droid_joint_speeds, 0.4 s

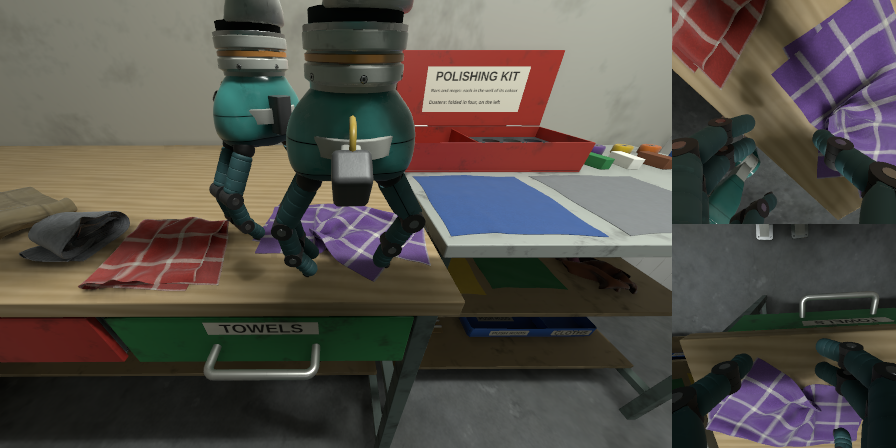R joints 93 36 -82 109 83 -80 2, 382 -10 900, 6 0 -100, -1 100 0, 55, tips 0 -36 145, 12 36 146, -12 35 146. L joints 100 43 -94 96 -84 71 27, 458 75 904, 1 1 -100, 71 -70 0, 50, tips 0 34 146, 12 -33 147, -12 -33 147. Torso joints 481. Base. Head 0 33. Camera 198 0 1056, 84 0 -54, 0 -100 0

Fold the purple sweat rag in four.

[-0.01, 0.02, 0.00, -0.03, 0.02, 0.02, -0.34, 0.45, 0.000, -0.019, 0.001, 0.000, 0.019, 0.000, 0.000, 0.021, -0.002, -0.01, 0.04, -0.01, 0.02, 0.00, -0.01, 0.14, 0.45, 0.000, 0.026, 0.000, 0.000, -0.026, 0.000, 0.000, -0.025, 0.000, 0.000, -0.001, 0.000, 0.000, 0.00, 0.00]
